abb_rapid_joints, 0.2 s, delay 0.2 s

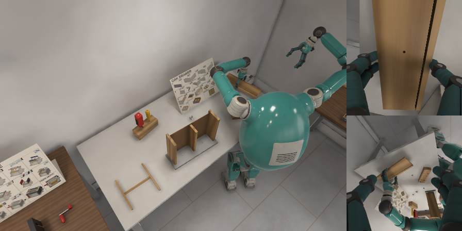R joints 100 93 -52 100 126 -97 -146, 439 -292 344, 0 37 -93, -99 -12 -5, 103, tips 0 -61 146, 12 60 147, -12 60 147. L joints 103 35 -81 82 89 -78 22, 530 9 69, 3 -5 -100, -68 73 -6, 88, tips 0 54 146, 12 -51 147, -12 -51 146. Torso joints 433. Base. Camera -720 714 1403, 60 -7 -80, -13 -99 -2
T_ROB_R: MoveAbsJ [100.3,93.0,-51.7,99.8,125.9,-97.2,-146.5], vmax, fine, tool0;
T_ROB_R: g_MoveTo 103.5;
T_ROB_R: Set_thumb [0.0,-60.9,145.9];
T_ROB_R: Set_index [11.5,59.8,147.1];
T_ROB_R: Set_middle [-11.5,59.6,146.9];
T_ROB_L: MoveAbsJ [103.1,35.5,-80.8,81.9,89.1,-78.2,21.7], vmax, fine, tool0;
T_ROB_L: g_MoveTo 88.1;
T_ROB_L: Set_thumb [0.0,53.9,145.8];
T_ROB_L: Set_index [11.5,-51.2,146.6];
T_ROB_L: Set_middle [-11.5,-51.3,146.5];
Set_torso [433.0];
Set_base [0.0,0.0,0.0];

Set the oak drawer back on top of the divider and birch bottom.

T_ROB_R: MoveAbsJ [101.4,77.9,-56.0,79.0,140.3,-104.8,-133.7], vmax, fine, tool0;
T_ROB_R: g_MoveTo 114.0;
T_ROB_R: Set_thumb [0.0,-66.1,145.1];
T_ROB_R: Set_index [11.5,65.2,146.3];
T_ROB_R: Set_middle [-11.5,65.0,146.1];
T_ROB_L: MoveAbsJ [104.2,49.3,-70.1,94.6,93.1,-71.6,13.5], vmax, fine, tool0;
T_ROB_L: g_MoveTo 73.3;
T_ROB_L: Set_thumb [0.0,10.2,138.0];
T_ROB_L: Set_index [11.5,-14.8,141.6];
T_ROB_L: Set_middle [-11.5,-15.3,141.6];
